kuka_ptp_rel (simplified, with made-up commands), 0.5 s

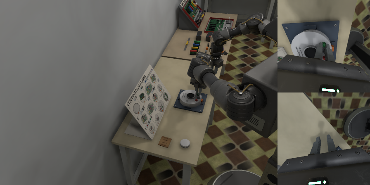R joints 95 24 -125 75 -59 12 53, 604 -274 107, 0 0 -100, -100 0 0, 22. L joints 82 -17 -114 47 -69 8 83, 551 -58 64, 0 0 -100, -97 -26 0, 10. Torso joints 805. Base. Camera -306 984 1227, 64 -41 -65, -60 -79 -9

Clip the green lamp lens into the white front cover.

R: PTP_REL {A1 -0.15, A2 -0.27, A3 -0.11, A4 -0.70, A5 0.02, A6 0.37, A7 -0.31}
L: PTP_REL {A1 -1.12, A2 -0.99, A3 -1.22, A4 -3.00, A5 0.73, A6 0.92, A7 -1.48}
L: GRIP(0.0)
